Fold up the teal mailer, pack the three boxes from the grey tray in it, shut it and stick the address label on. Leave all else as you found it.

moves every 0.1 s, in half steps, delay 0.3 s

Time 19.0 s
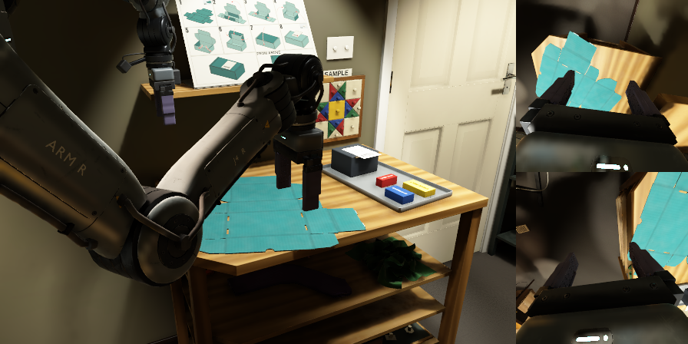C521 R515576411500600500461500592094e468551340 L438558495500600500461500592094e370460498

hold
R500494500 L500494500
R500482500e500482500 L500482500e500482500
R500466500e500464500 L500466500e500464500
R502454502e500456500 L500454502e500456500
R500450500e502456502 L500450500e498456498
R500452500e502458502 L500452498e498458498
R500458500e500460500 L500458500e500460500
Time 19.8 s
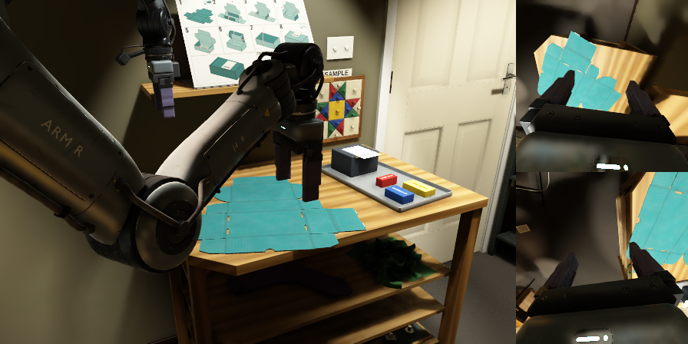C521 R515570411500600500461500592094e468547340 L438552495500600500461500592094e370456498

R500462500e500460500 L500464500e502460500
R500472500e498462498 L500472500e504464501
R500488500e495476497 L500486500e502478502
hold
R500500498
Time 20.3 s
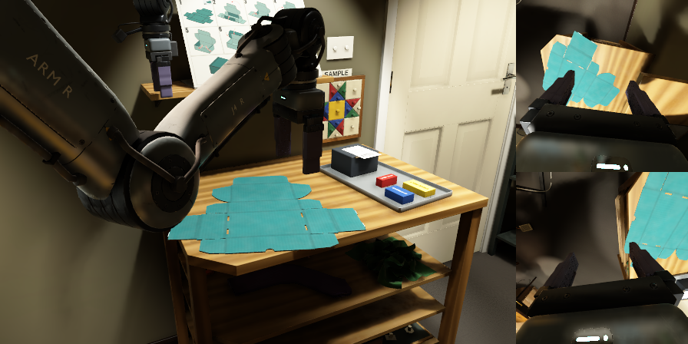C521 R515558411500600500461500592094e468536341 L438540495500600500461500592094e370444498

hold
hold
hold
B501498504
B504494511
L500500500 B508490519
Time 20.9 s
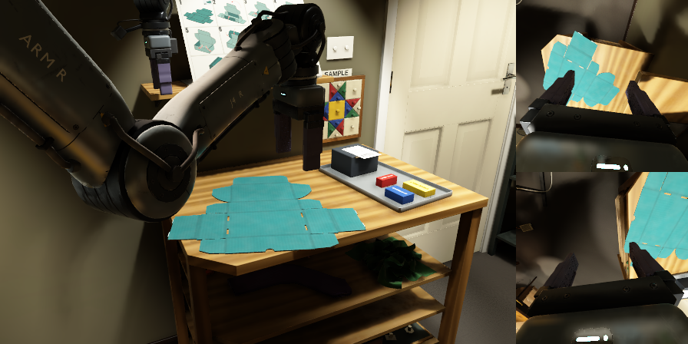C521 R515558411500600500461500592094e468533340 L438539495500600500461500592094e370441498

B512486527
B515482535
B518479542
B521475549
B524472555
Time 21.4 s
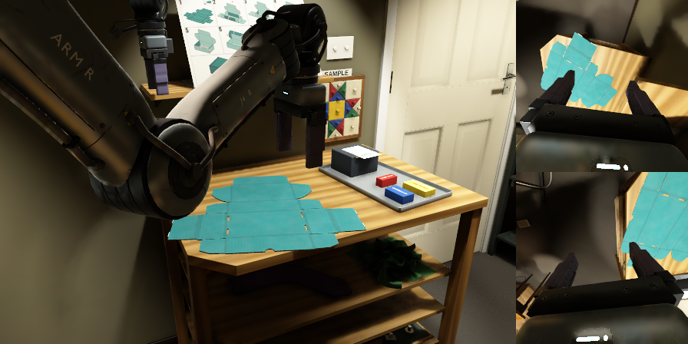C521 R517558416500600500455500589094e476533342 L434539494500600500455500589094e366441491

B527469561
B529467566
B531465571
B533463575
B534462577
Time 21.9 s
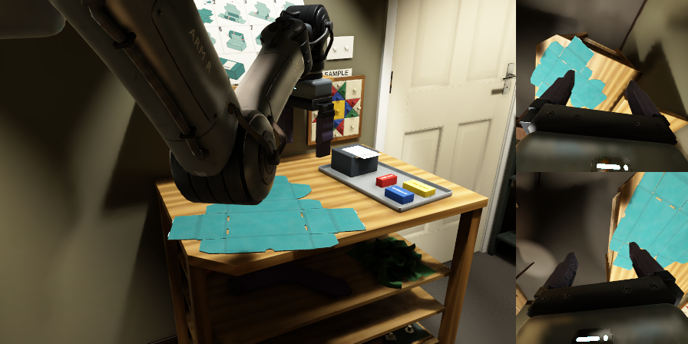C521 R520558430500600500438500578094e497533350 L423539489500600500438500578094e356442471

B535461579
B536461581
L500500500 B536460581
B536460580
B535461579
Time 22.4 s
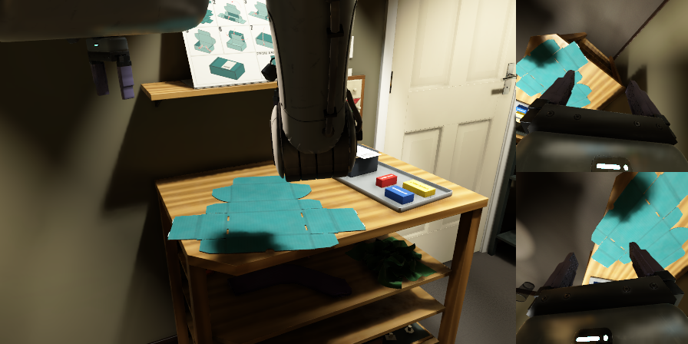C521 R520558450500600500417500556094e522533368 L410539479500600500417500556094e351442442

B534463577
B533464574
B531465570
B528467565
B526470560
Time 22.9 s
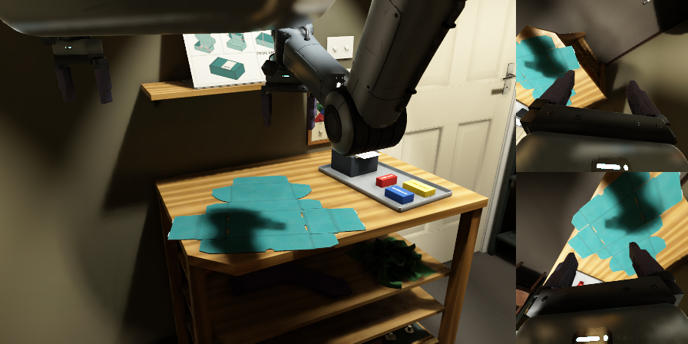C521 R514557471500600500404500529094e540533392 L400539465500600500404500529094e355442412

B524473555
B521476548
B517479541
B514483534
B511487526
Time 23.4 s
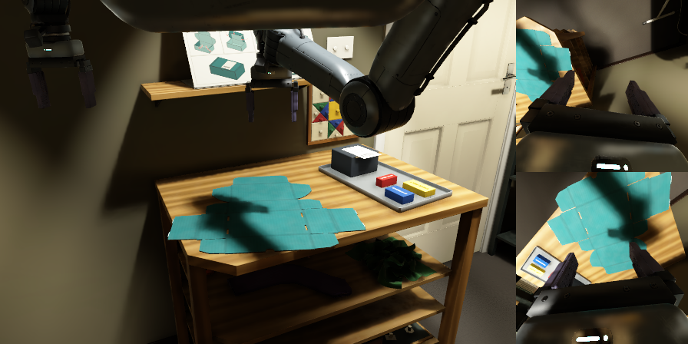C521 R506557484500600500400500507094e548533410 L396539453500600500400500507094e363442394

B507491518
B504495509
hold
hold
hold
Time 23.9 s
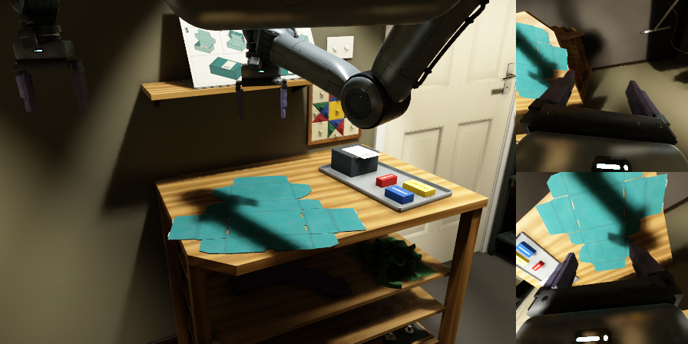C521 R500557490500600500400500495094e550533422 L395539447500600500400500495094e369441384

hold
hold
hold
R502500502504496497500
R505502507511490492500
R508504511520482487500
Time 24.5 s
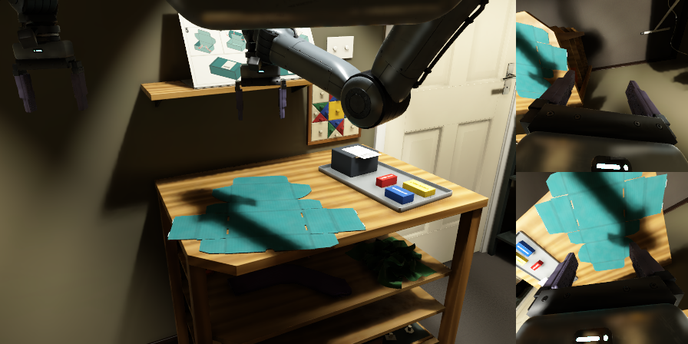C521 R500557490500600500400500495094e551533422 L395539446500600500400500495094e369441384

R507508509526472484500
R507514505529462480500
R506520497533454477500
R502530486533448475500
R502544467527442474500
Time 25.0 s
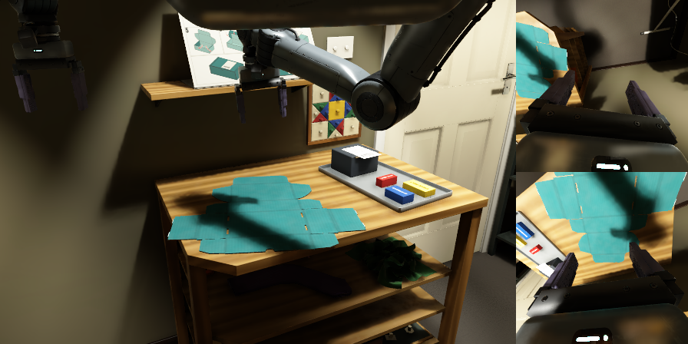C521 R501559492509598518403513478094e560534424 L395539446500600500400500495094e369441384

R503558449521436475500
R508572426515432476500
R517584407507432477500
R529590393499436478500
R541588385493442479500
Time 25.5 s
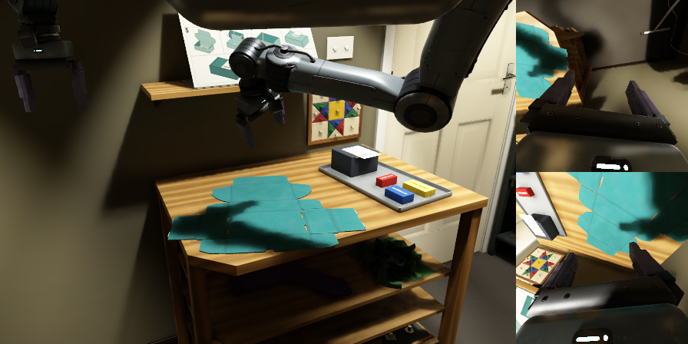C521 R502571483512586550434544439094e582535424 L395539446500600500400500495094e369441384

R548582384487448482500
R549570390484456484500
R547554405484466488500
R538538428489476491500
R526524456491484495500
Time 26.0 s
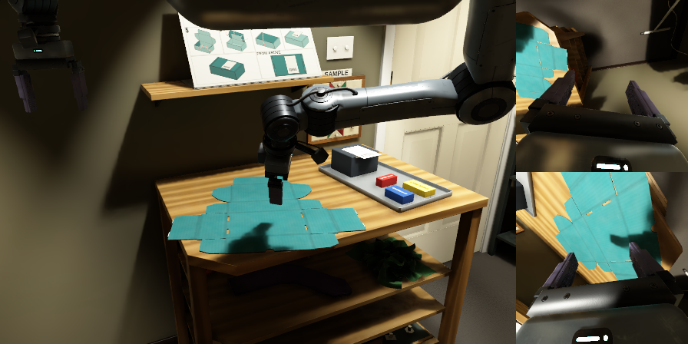C521 R513594453501587550487549414094e603531422 L395539446500600500400500495094e369441384

R509510481
hold
hold
hold
hold
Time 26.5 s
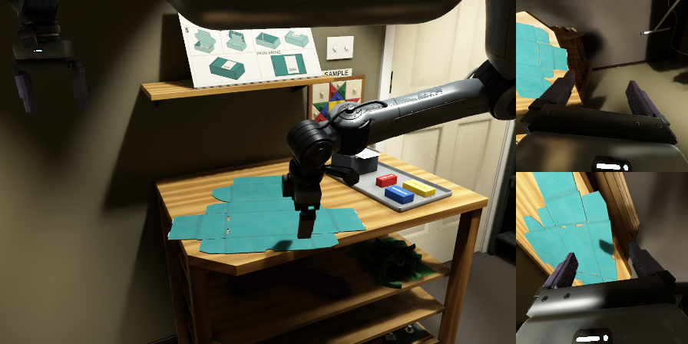C521 R520602439498591542504542410094e608529420 L395539446500600500400500495094e369441384

L500502500
L500506500502500498500
L498514502503500495500
L499524504503500494500
L501534504505500489500
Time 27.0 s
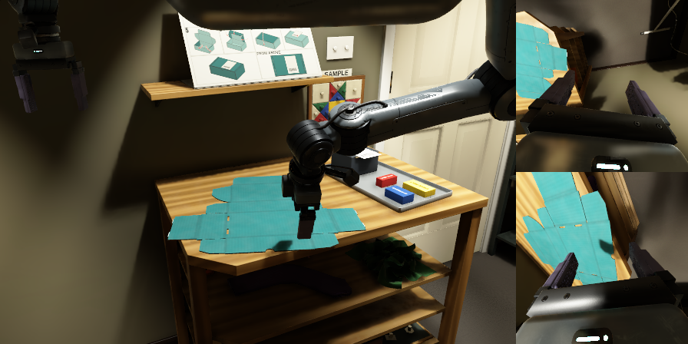C521 R520602439498591542504542409094e608529420 L395540446500600500400500495094e369441384

L505544505506502487500e489554479
L514554510508502485500e489566479
Re495500505 L522566513510504482500e494574485
L535574517512508482500
L550580523512512482500e503588504
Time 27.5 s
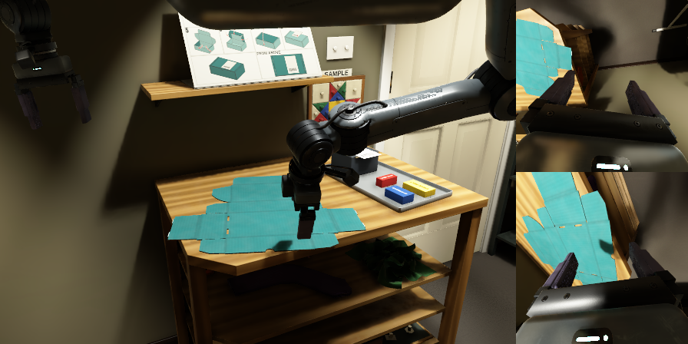C521 R520602439498591542504542409094e608529420 L396551448512599505401512496094e366455379

L566586527512514482500e510598511
L586584536514518482500e517598524
L602586538514524484500e525596537
L619582542514530488500e533592552
L631574542515534490500e541584563
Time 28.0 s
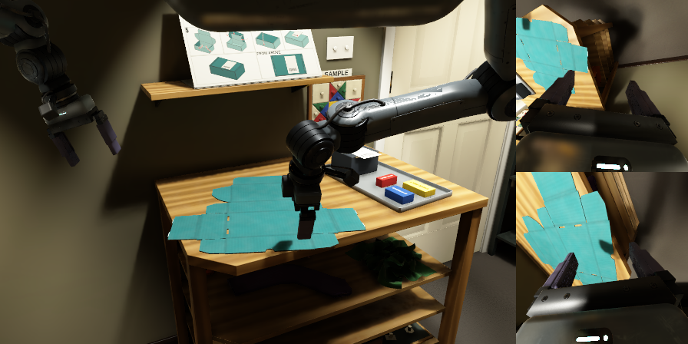C521 R520602439498591542504542409094e608529421 L412573455530594513405529511094e368480381

L637564543517536492500e548574570
L641554541518538496500e553562577
L639544539520542499500e558550583
L630536536521544503500e562538584
L620528532521542507500e562524582
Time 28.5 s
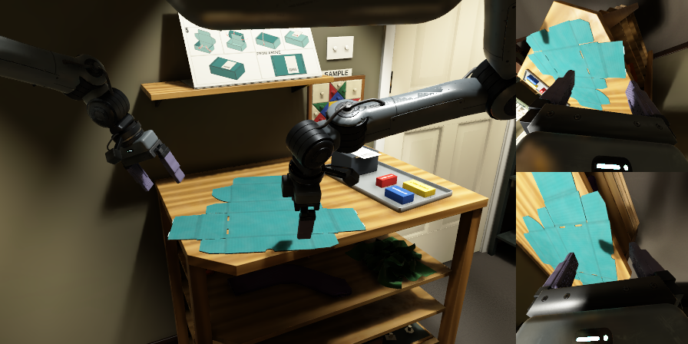C521 R520602439498591542504542409094e608529421 L444592466543589514416534542094e377500395

L607520529521540509500e561514578
L592516525519538509500e558506571
L576512522518536510500e553498563
L561508520518532510500e546492554
L547504518516526510500e538492543
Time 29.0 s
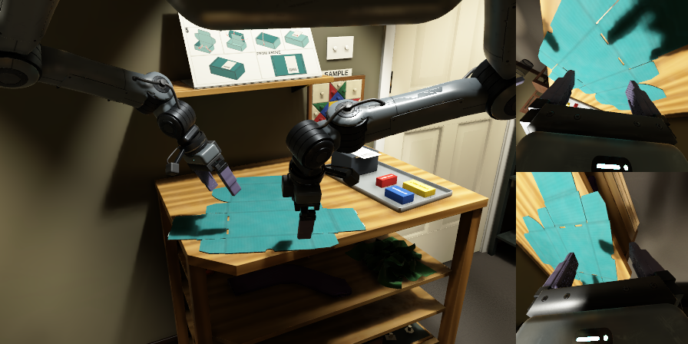C521 R520602439498591542504542409094e608529421 L480600476544589514442516580094e398509422

L534502515513518508500e531492532
L522502511509512507500e521494521
L511502507505508503500e512496512
hold
L500500500
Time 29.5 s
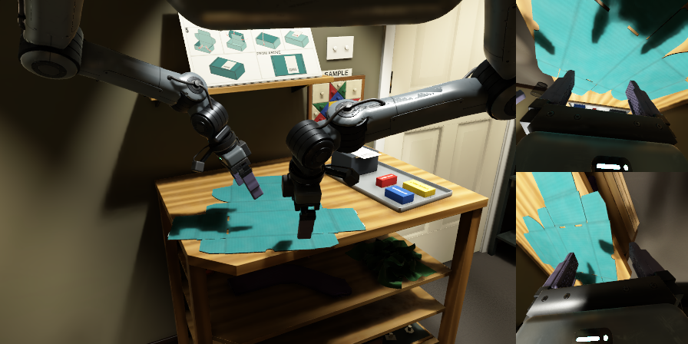C521 R520602439498591542504542409094e608529421 L492602480539591516460501592094e407507433

hold
hold
R499528494500500500460 L506526501
R498554488500500498460 L511556505
R500560486500500498460 L515572504
R500554486 L515574504
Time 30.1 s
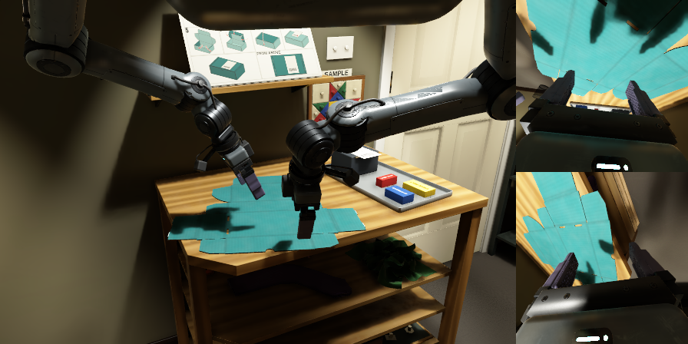C521 R520602439498591542504542409094e608529421 L493603481539591516462500592094e408507433

R501532494500500500466 L510562503
L504546501
L500534502
R500500498 L500526500
L500514500
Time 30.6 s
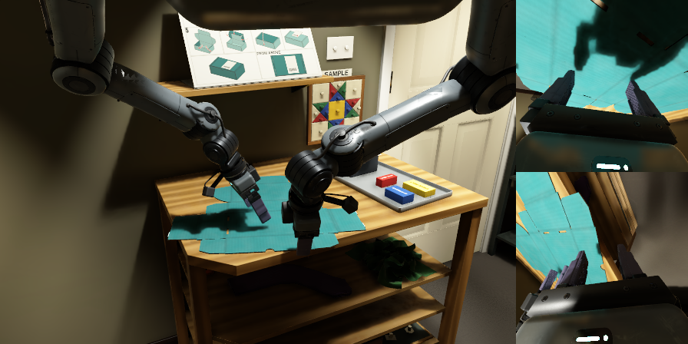C521 R520615436499591542504542410050e601528427 L496622482539591516462500592094e420516433

L499514496500500502500
hold
hold
hold
hold
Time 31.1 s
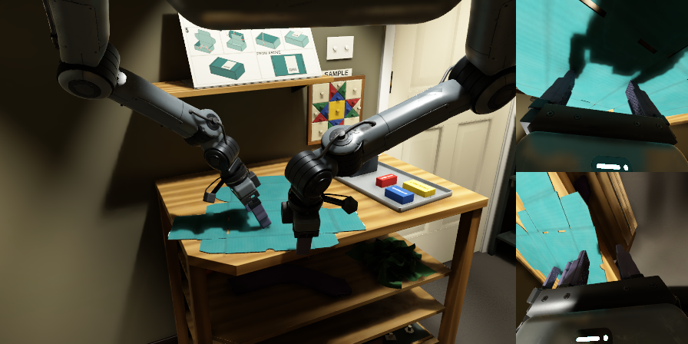C521 R520615436499591542504542409050e601528427 L497624482539591516462500592093e421517432

R502500498
R501500496
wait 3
L506510483
L510508470
L515508460e493504491
L517508459e495504493
